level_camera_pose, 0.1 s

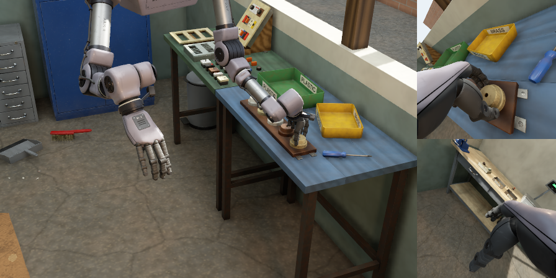R -146 734 1138, 0 100 0, 62 0 -79, 96, tips 15 -12 123, 26 105 124, 5 106 125, -16 106 122, -40 102 103. L 345 1011 1738, -1 100 -1, -45 -1 -89, 61, tips 17 -10 124, 24 -85 125, 5 -86 126, -12 -42 58, -27 -39 54. Base. Camera 1820, 0 50 86, 100 0 0
R464683535500600500562500421096t500500500i500500500m500500500r500500500l500500500 L586753684499600499455499411061t500500500i500500500m500500500r500500500l500500500 B500500500

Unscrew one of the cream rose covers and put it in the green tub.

R464683534500600500562500421096 L586753684499600499418499443061t498502500i500501500r500501505l501501504
